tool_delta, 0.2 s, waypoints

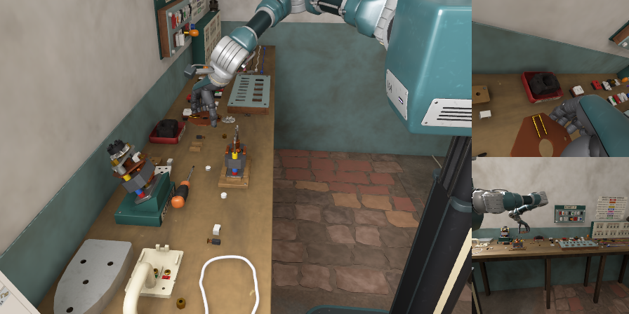R -89 421 939, -1 100 0, -58 0 81, 82, tips 15 0 125, 21 96 126, 4 97 125, -13 93 121, -28 94 107. Base. Camera 1375, 0 51 86, 100 0 0

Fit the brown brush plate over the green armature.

R482453492501500500485t500517501i500490501m500496500r501497500l500500500 B500500500
